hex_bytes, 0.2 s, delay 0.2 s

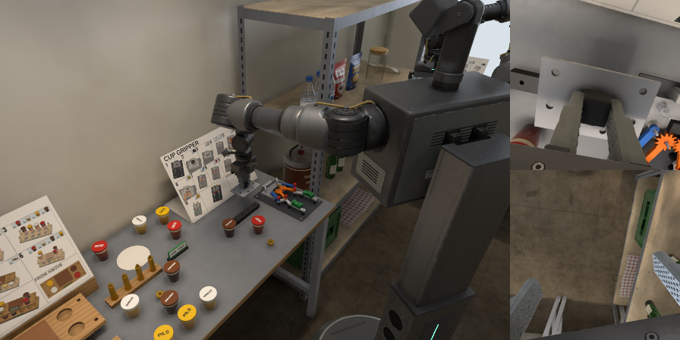R 637 507 1264, 1 100 0, -94 0 34, 110. L -54 863 1194, 0 100 0, 63 0 78, 23. Base. Camera 983, -1 55 83, 100 1 0

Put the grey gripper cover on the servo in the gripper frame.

80080080080080080000075EA238298017FF81AE08800800800
